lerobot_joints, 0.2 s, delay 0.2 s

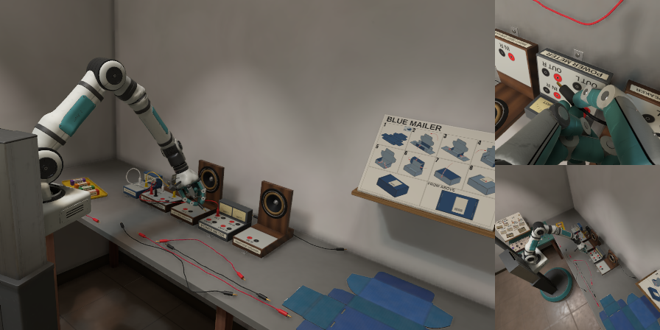R joints 22 35 108 -50 31 -9, 561 -310 141, 10 -47 -88, 88 46 -14, 21, tips 0 24 109, 7 -5 143, -16 -18 82, -6 5 143, -16 -5 147. Torso joints 704. Base. Camera -771 -934 787, 91 29 -30, 33 -94 9
{"j1.pos": 22.2, "j2.pos": 34.7, "j3.pos": 107.6, "j4.pos": -50.4, "j5.pos": 30.5, "j6.pos": -8.8, "grip.pos": 14, "thumb_x.pos": 0.0, "thumb_y.pos": 23.6, "thumb_z.pos": 109.2, "index_x.pos": 7.4, "index_y.pos": -4.7, "index_z.pos": 143.5, "middle_x.pos": -15.6, "middle_y.pos": -18.4, "middle_z.pos": 81.5, "ring_x.pos": -6.4, "ring_y.pos": 5.5, "ring_z.pos": 143.2, "little_x.pos": -15.8, "little_y.pos": -5.4, "little_z.pos": 146.8, "t1.pos": 703.9, "forward.pos": 0.0, "left.pos": 0.0, "turn_left.pos": 0.0}

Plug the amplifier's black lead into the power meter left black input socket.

{"j1.pos": 28.9, "j2.pos": 35.5, "j3.pos": 99.2, "j4.pos": -19.7, "j5.pos": 29.0, "j6.pos": -30.9, "grip.pos": 12, "thumb_x.pos": 0.0, "thumb_y.pos": 28.3, "thumb_z.pos": 99.9, "index_x.pos": -2.1, "index_y.pos": 2.0, "index_z.pos": 136.4, "middle_x.pos": -12.2, "middle_y.pos": -16.5, "middle_z.pos": 92.8, "ring_x.pos": 2.2, "ring_y.pos": -2.9, "ring_z.pos": 135.8, "little_x.pos": -15.4, "little_y.pos": -5.0, "little_z.pos": 146.6, "t1.pos": 703.9, "forward.pos": 0.0, "left.pos": 0.0, "turn_left.pos": 0.0}
